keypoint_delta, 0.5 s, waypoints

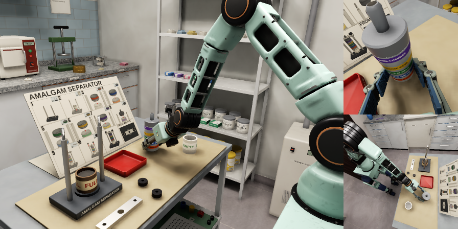R -57 456 939, -41 64 65, 85 0 53, 57. Base. Camera 502, 1 33 94, 100 -4 0

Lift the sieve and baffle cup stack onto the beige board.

R501505499506499505493499497 B500500500
